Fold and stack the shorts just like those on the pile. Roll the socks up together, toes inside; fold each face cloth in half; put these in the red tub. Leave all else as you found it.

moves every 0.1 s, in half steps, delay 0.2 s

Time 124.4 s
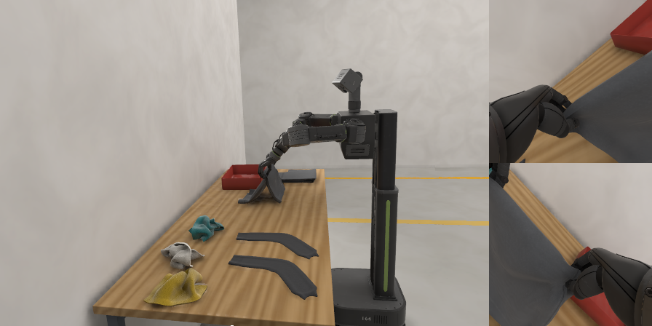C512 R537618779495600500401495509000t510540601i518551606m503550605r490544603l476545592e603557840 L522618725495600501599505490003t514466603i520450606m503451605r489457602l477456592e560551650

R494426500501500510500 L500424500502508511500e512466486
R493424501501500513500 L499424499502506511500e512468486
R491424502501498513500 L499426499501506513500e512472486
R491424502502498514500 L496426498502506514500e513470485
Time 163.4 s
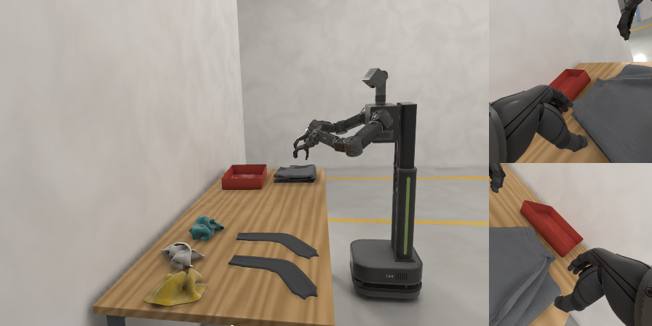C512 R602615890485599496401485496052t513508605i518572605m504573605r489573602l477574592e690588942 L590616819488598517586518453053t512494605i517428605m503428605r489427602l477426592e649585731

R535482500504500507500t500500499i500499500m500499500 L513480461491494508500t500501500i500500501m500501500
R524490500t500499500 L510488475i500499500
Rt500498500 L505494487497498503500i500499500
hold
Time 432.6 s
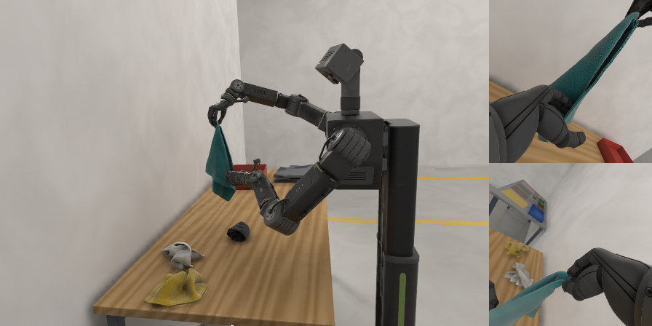C512 R467536643476596486437474427001t514535603i517549605m504548605r490543602l476545592e561522672 L487590639504509600600500496041t513487604i517434605m504433605r490435603l477434591e523600522

L499498499t500498500m500504500r500501500l500501500
Lt500497500i500502500m500502500r500503500l500503500
L497498497t500500501i500501500r500502500l500502500
L497498497t500497500i500504500m500505500r500504500l500504500
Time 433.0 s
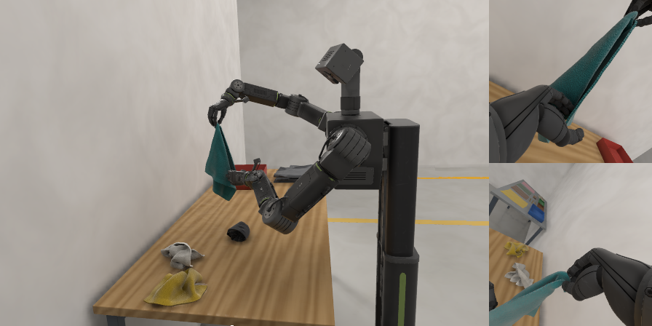C512 R467536643476596486437474427001t514535603i517549605m504548605r490543602l476545592e561522672 L487590640504509600600499496034t513483604i517437605m504436605r490437603l477436591e522599523

L497498497t500497500
L497498497t500495500i500504500m500505500r500505500l500505500
L497498497i500504500m500505500
L496498498t500496500i500504500m500505500r500505500l500505500
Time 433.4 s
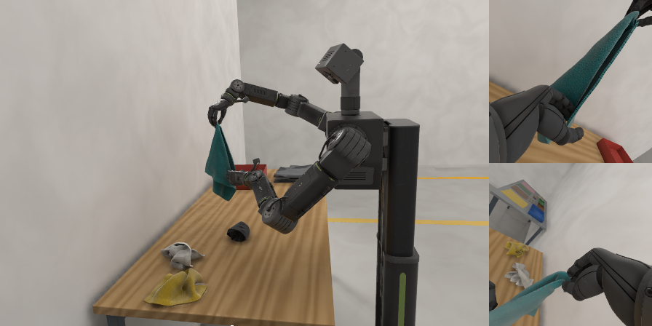C512 R467536643476596486437474427001t514535603i517549605m504548605r490543602l476545592e561522672 L486590640504509600600499496027t513480604i517441605m504440605r490442603l477440591e522599523

Lt499496500i500504500m500505500
L499498499t499496500i500504500m500505500r500504500l500505500
L499498499t500496500i500504500m500505500l500503500
L497498497t500496500i500504500m500505500r500505500l500504500
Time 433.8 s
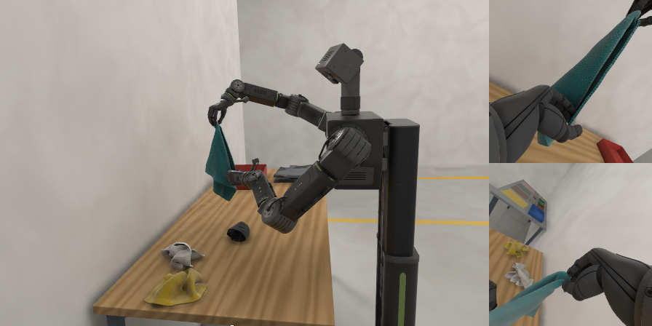C512 R467536643476596486437474427001t514535603i517549605m504548605r490543602l476545592e561522672 L485590640504509600600499496017t513475604i517445605m504446605r490447603l477445591e522599523

L497498497t500496500i500504500m500504500l500503500
L497498497t500496500i500504500m500505500r500505500l500504500
L497498497t500495500i500504500m500505500r500506500l500504500
Lt500495500i500505500m500505500r500506500l500504500
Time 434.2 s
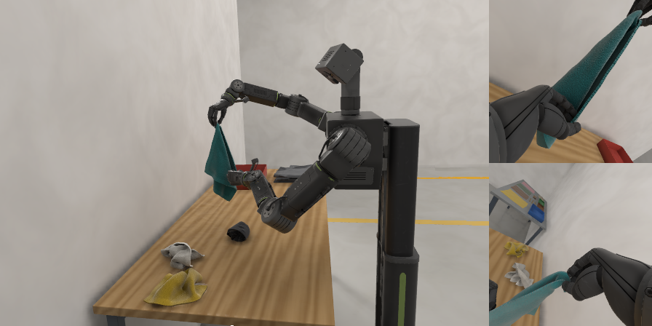C512 R467536643476596486437474427001t514535603i517549605m504548605r490543602l476545592e561522672 L485590640504509600600500496007t513471605i517450605m504452605r490452603l477450591e521599523

L499498499t500495500i500505500m500505500r500506499l500504500
Lt500495500i500505500m500506500r500506499l500505500
Lt500493499i500506499m500506499l500505500
Lt500494499i500507498m500506498l500505500
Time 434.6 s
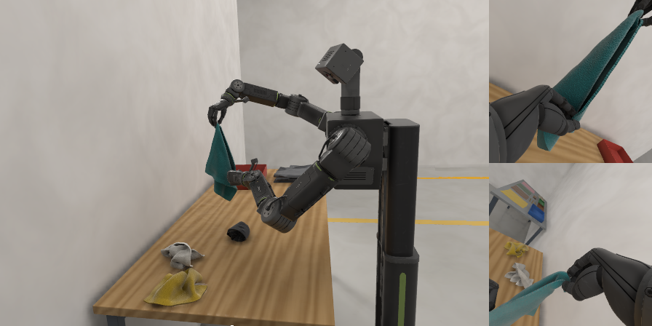C512 R467536643476596486437474427001t514535603i517549605m504548605r490543602l476545592e561522672 L484590640504509600600499496001t512469606i517454606m503456607r490459602l477455592e521598523

Lt500496498i500507498m500506498l500504500
Li500507498
Lt500491498i500503499m500504498
Lt501484496i499505498m501504498
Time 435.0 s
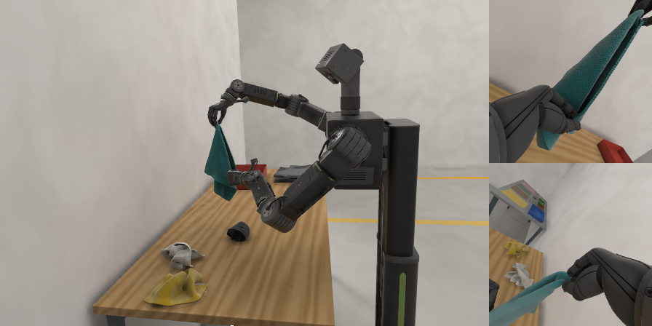C512 R467536643476596486437474427001t514535603i517549605m504548605r490543602l476545592e561522672 L484590640504509600600499496001t513471606i518457606m503459607r490461602l477460592e521598523

Lt502478493i499507497m501505497
Lt502477492i499510496
Li499510496m501507496
hold
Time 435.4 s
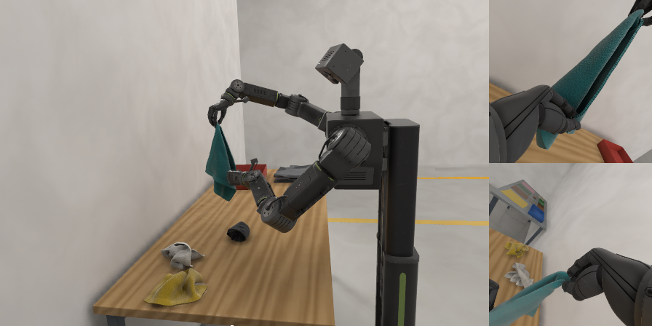C512 R467536643476596486437474427001t514535603i517549605m504548605r490543602l476545592e561522672 L484590640504509600600499496000t513468606i519456606m503458607r490461602l477460592e521598523

hold
hold
hold
hold
hold
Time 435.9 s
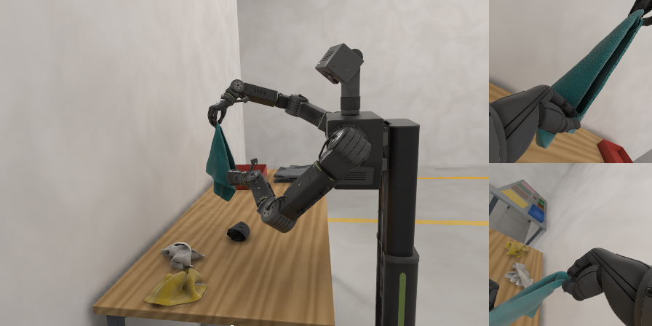C512 R467536643476596486437474427001t514535603i517549605m504548605r490543602l476545592e561522672 L484590640504509600600499496000t513468606i519455606m504457607r490461602l477460592e521598523

hold
hold
hold
hold
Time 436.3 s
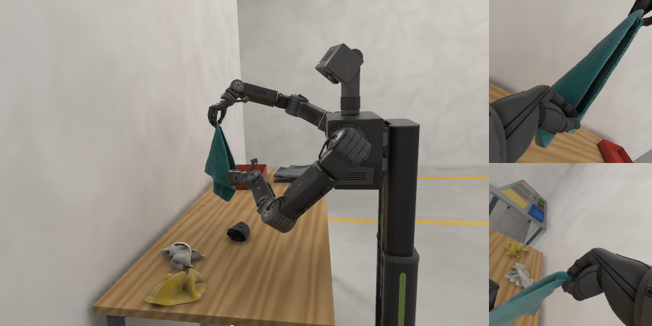C512 R467536643476596486437474427001t514535603i517549605m504548605r490543602l476545592e561522672 L484590640504509600600499496000t513468606i519455606m504457607r490461602l477460592e521598523

hold
hold
R504498496500502500500 L502500493499500501500
R506502497500504500500 L502500487496500501500
R510504499501506499500 L499502482493500501500
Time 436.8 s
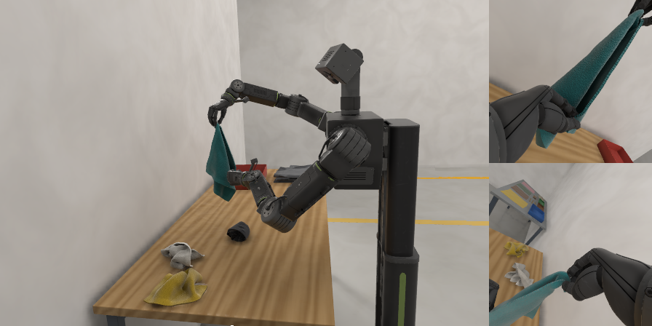C512 R467536643476596486437474427001t514535603i517549605m504548605r490543602l476545592e561522672 L484590640504509600600499496000t513468606i519455606m504457607r490461602l477460592e521598523

R511508500501508499500 L498504474490500501500
R514510501501512499500 L497506467486500502500
R514514501500514500500 L497508462483500502500e466478463
R515516502500516500500 L497508459481500503500
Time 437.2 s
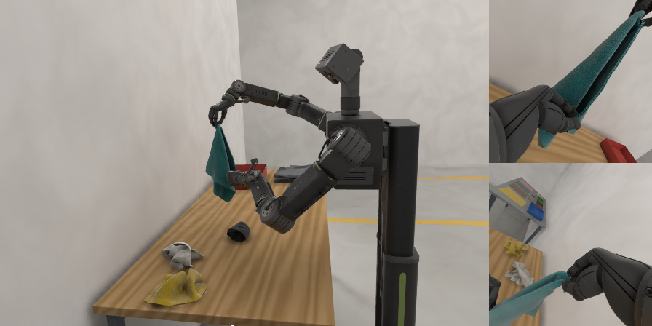C512 R468537643476596487434475429001t514535603i517549605m504548605r490543602l476545592e563523673 L484591637504513599600500496000t513468606i519455606m504457607r490461602l477460592e519597520

R517516504500518500500 L496506457480502502500
R517516504501518499500 L496504457480502502500
R520518504501518499500 L495502456480500502500
R520520504501518499500 L495502456479500503500
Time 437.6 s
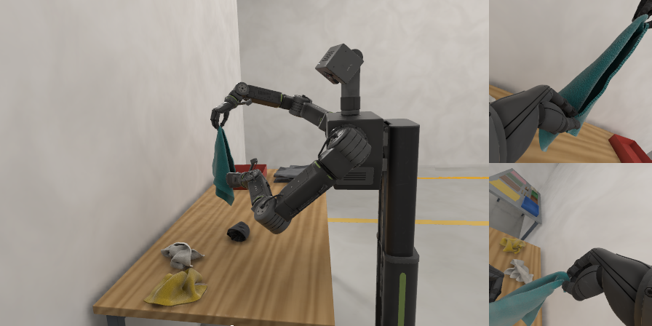C512 R470540644476596490428475435001t514535603i517549605m504548605r490543602l476545592e567524675 L483593631504523597600501496000t513468606i519455606m504457607r490461602l477460592e514594513

R520520504501520499500 L495498456477500505500
R520520504501520499500 L496498457476502503500e467458468
R520520504501520499500 L496496457476500503500e467456468
R520520504501520499500 L496494457476500503500
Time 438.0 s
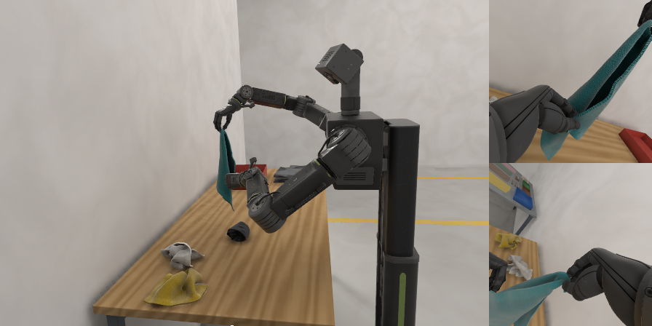C512 R473543645475597493422476443001t513535603i517549605m504548605r490543602l476545592e572525677 L482593625503534594600502496000t513468606i519455606m504457607r490461602l477460592e509589508

R521522505501522499500 L498494456476500503500
R521522505501522499500 L497494459476500503500
R521522505501522499500 L497494459476502503500
R521522505501520499500 L497492462474502505500
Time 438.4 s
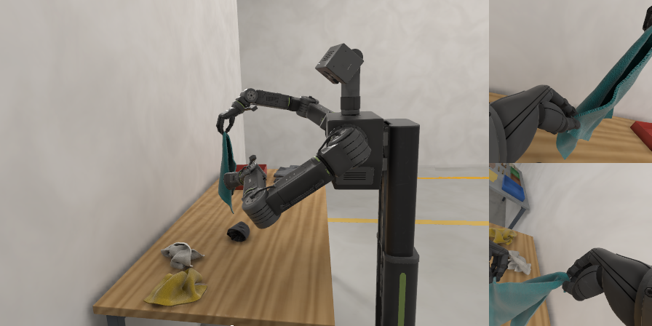C512 R475547647476597496415477452001t513535603i517549605m504548605r490543602l476545592e576526678 L481593618502546589600503496000t513468606i519455606m504457607r490461602l477460592e505583503

R520522504500520497500e520500504 L499490463476502506500
R520520504500520497500 L497486465476500506500
R520520504501522499500 L499482466476500506500e479454486
R520520504501522499500 L499480466476500506500
